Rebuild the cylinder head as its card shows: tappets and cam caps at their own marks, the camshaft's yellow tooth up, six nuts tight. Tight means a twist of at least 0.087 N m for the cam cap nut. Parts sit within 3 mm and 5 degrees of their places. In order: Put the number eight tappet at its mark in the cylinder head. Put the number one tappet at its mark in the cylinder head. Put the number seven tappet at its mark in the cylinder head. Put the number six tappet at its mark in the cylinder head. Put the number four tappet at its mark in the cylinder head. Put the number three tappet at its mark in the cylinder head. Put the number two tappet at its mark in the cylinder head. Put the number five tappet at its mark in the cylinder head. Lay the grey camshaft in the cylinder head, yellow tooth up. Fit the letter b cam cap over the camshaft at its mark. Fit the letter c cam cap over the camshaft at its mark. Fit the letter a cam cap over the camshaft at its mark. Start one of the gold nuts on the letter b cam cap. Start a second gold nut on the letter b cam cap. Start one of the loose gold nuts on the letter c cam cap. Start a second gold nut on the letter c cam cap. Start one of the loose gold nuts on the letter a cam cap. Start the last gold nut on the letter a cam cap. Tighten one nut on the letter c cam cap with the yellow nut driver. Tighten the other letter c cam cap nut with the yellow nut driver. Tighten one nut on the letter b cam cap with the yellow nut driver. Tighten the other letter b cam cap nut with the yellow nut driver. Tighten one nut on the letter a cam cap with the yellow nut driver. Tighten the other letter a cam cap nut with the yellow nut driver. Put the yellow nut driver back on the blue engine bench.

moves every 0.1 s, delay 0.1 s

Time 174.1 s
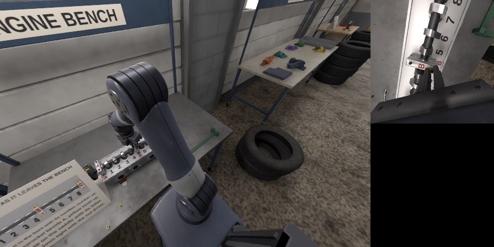C548 R430654344500600500588500453009e478537307 E460548

R501501500500561500500
R501501500500561500500
R501501500500561500500
R501501500500561500500
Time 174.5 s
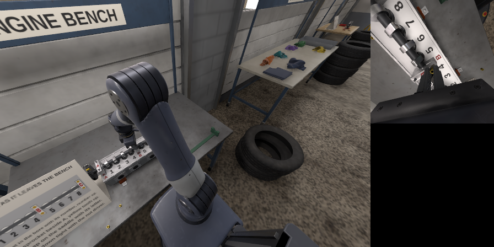C548 R430654344500600500518500402009e478537307 E460548

R501501500500557500500
R501501500500535500500
R501501500500514500500
hold
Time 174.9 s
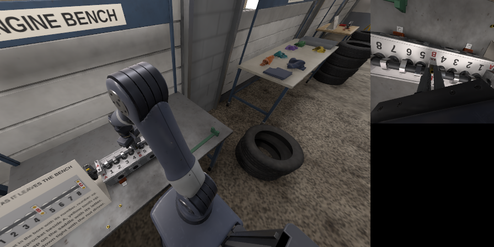C548 R430654344500600500464500407009e478537307 E460548

hold
R501500500
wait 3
R501500500500500500515
hold
hold
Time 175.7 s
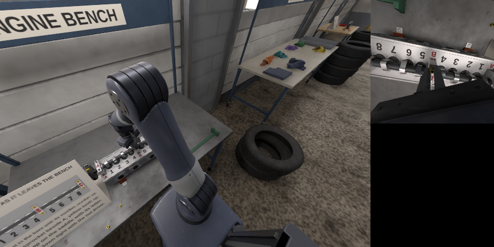C548 R430654344500600500464500407015e478537307 E460548

hold
R501498500
R500489495500496500500
R498478488500491500500
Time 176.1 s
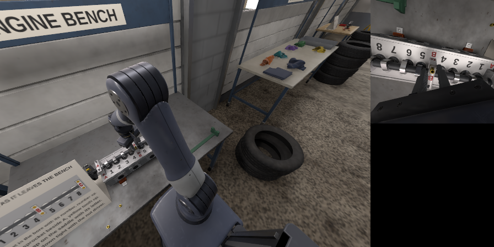C548 R430654344500600500465500406024e478537307 E460548

R495486473500479500500
R491503459500466500500
R490515451500460500500
R490518450500459500500
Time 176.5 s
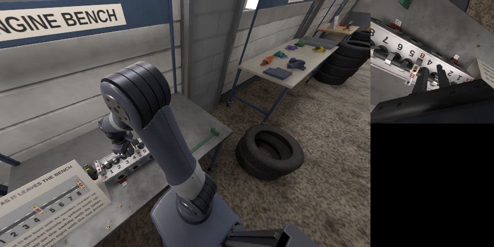C548 R427652328500600500509500400024e479534298 E460548

R490519449500459500500
R490519451499460500500
R490520450499459500500
R489520450499458500500
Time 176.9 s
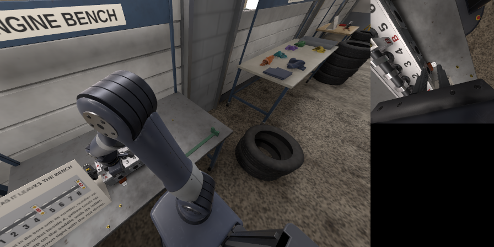C548 R422661306501600501565500424024e473536291 E460548

R490521450499459501500
R490523451499461501500
R492530457499465500500
R493538467499473500500
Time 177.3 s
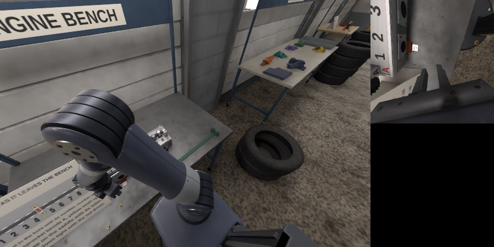C548 R418671285500600501596500472024e462541283 E460548

R496540480499483500500
R498535491500492501500
R500522497500497501500
R501510500
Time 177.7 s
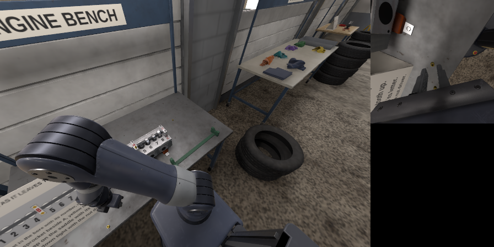C548 R417686279500600501599500489024e451549280 E460548

hold
hold
hold
R501507500500501500500
R501515500
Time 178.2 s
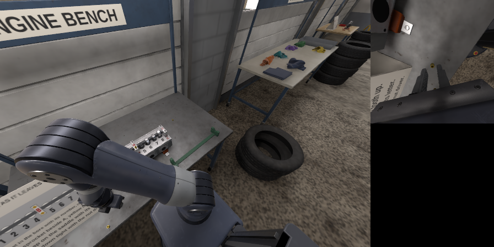C548 R417687280500600500599500489024e449551280 E460548

R501517500500501500500
R501513500
R501508500
hold
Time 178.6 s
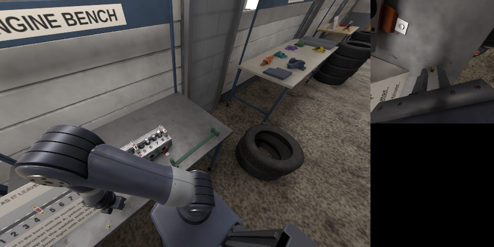C548 R417693279500600500599500488024e445555280 E460548

R500500500
hold
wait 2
R501500501500500500476
hold
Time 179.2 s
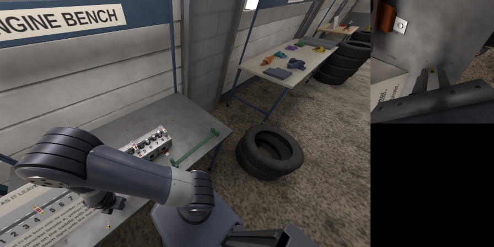C548 R417694279500600500599500488024e445555280 E460548

hold
R501499500
hold
hold
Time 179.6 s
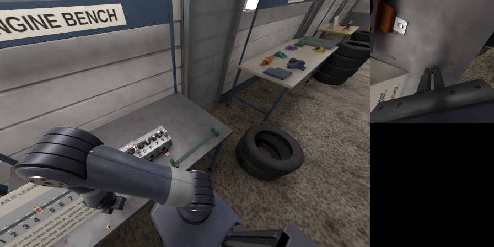C548 R417694280500600500599500488009e445555280 E460548

R501491501499499500500
R501475503499497500500
R502463511500490500500
R503459521500479500500
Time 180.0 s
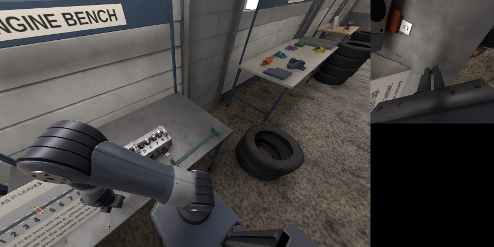C548 R417685282500600500600500495009e452549282 E460548

R503461531500468500500
R503467540500460500500
R504473544501456500500
R504473546501453500500
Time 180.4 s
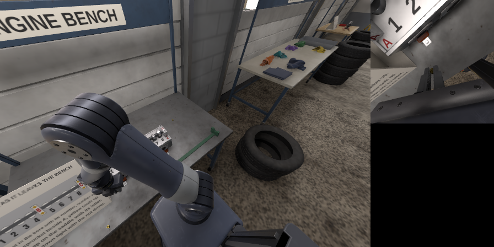C548 R418670298500600500587501549009e464540290 E460548

R504474544501454500500
R504474545500454500500
R504475545500454499500
R504474546501453500500
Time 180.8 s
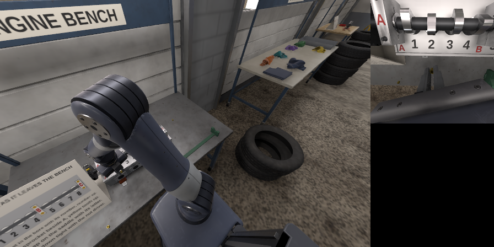C548 R419660314500600499545501589009e470538295 E460548

R504474546501453500500
R504474545501454500500
R504474545501453500500
R504475544501454500500
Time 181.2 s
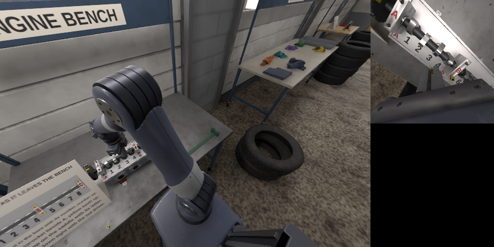C548 R420649334500600500478500597009e476536301 E460548

R503483544500455500500
R503499541500457500500
R503514531501467500500
R502523516501483500500
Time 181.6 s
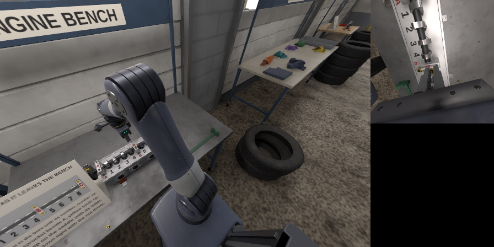C548 R421646353500600499421500561009e475539310 E460548

R501521505501494500500
R501511500
R501503500
hold
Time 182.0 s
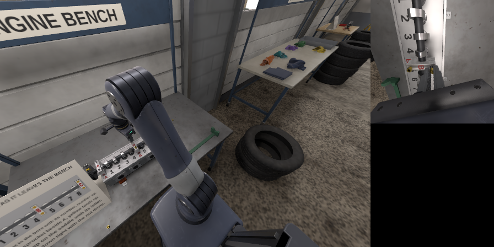C548 R421652354500600500418500557009e473541312 E460548

hold
hold
R502501499
R502502498
R502502499
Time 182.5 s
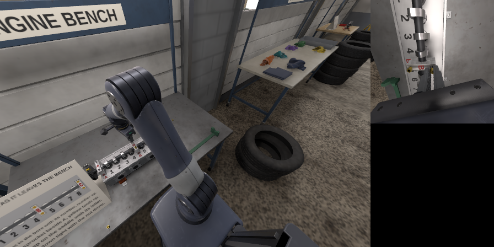C548 R421653354500600500418500557009e473541312 E460548

R501502499
R501502500
R501503500
R501503500
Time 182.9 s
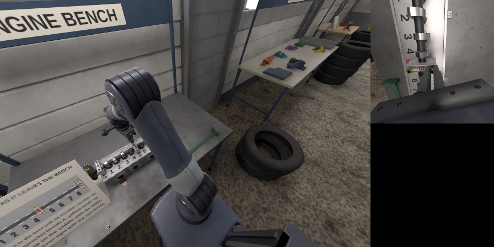C548 R421654354500600500418500557009e472542313 E460548

R501503499500504500500
R500501500500525500500
R500501500500547500500
R500501500500559500500
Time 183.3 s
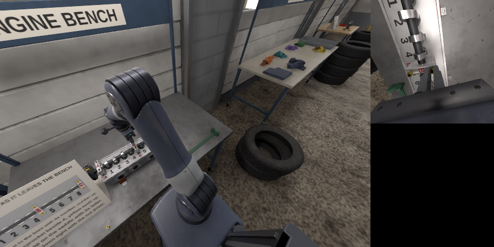C548 R421655354500600500434500575009e472542313 E460548

R500501500500561500500
R500501500500560501500
R500501500500560501500
R500501500500560500500
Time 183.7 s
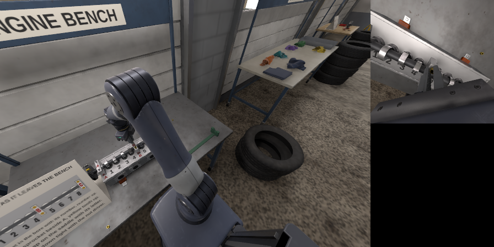C548 R421655354500600500528500596009e472542313 E460548

R500501500500561500500
R500501500500560500500
R500501500500561500500
R500501500501560500500
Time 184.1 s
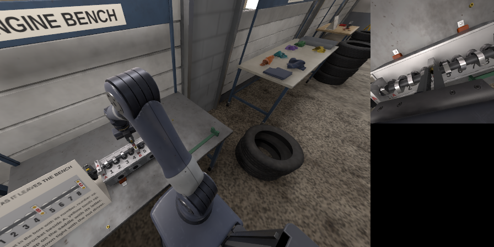C548 R421655354501600500588500548009e472542313 E460548

R500501500501560500500
R500501500500562501500
R501501500500561501500
R501501500500561500500
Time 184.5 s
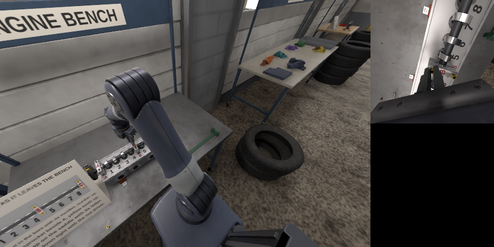C548 R421655354500600500588500452009e472542313 E460548

R501501500500561500500
R501501500500561500500
R501501500500561500500
R501501500500561500500
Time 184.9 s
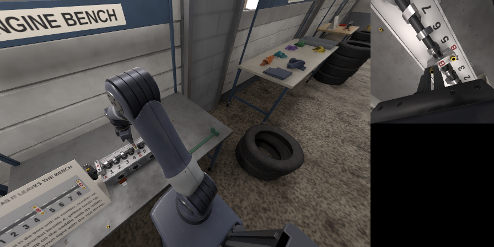C548 R421655354500600500517500401009e472542313 E460548

R501501500500557500500
R501501500500536500500
hold
hold
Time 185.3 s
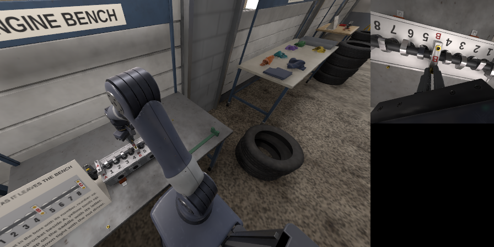C548 R421655354500600500464500407009e472542313 E460548

hold
R501500500
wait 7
R501499500500500500515
hold
hold
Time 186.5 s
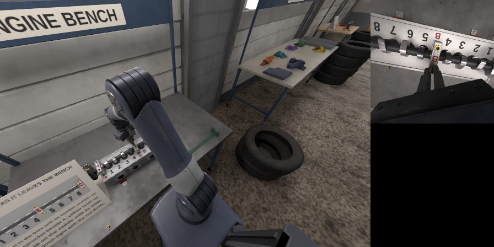C548 R421655354500600500464500407019e472542313 E460548

hold
R501496500
R502482502500497500500
R503472507500490500500
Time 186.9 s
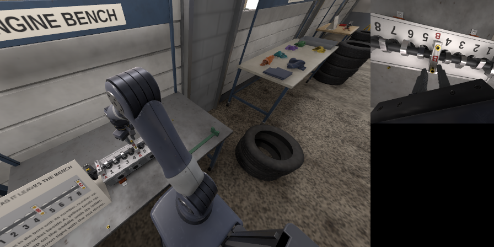C548 R422651355500600500466500406024e474541312 E460548

R507480518500475500500
R511495529500460500500
R513511534500454500500
R514519535500452500500
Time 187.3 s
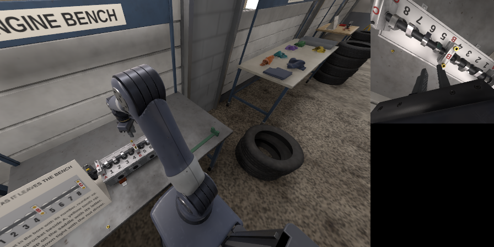C548 R425648365500600500516500401024e475542317 E460548

R513522535500452500500
R513522534501453500500
R513522534501451500500
R513521533500452500500
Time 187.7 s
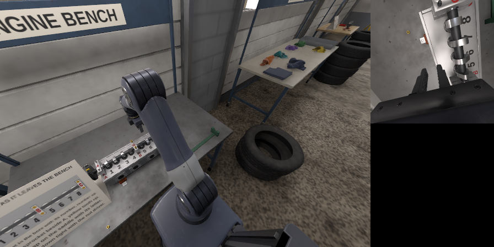C548 R430658380500600500577500436024e474550327 E460548

R514522534500452500500
R514522534500452501500
R513522534500452501500
R513523534501452500500
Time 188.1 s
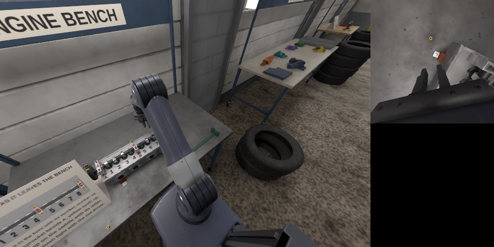C548 R435667394500600499600500493024e473556336 E460548

R512527532501455500500
R511532528501460500500
R507533517501474500500
R504530508500488500500
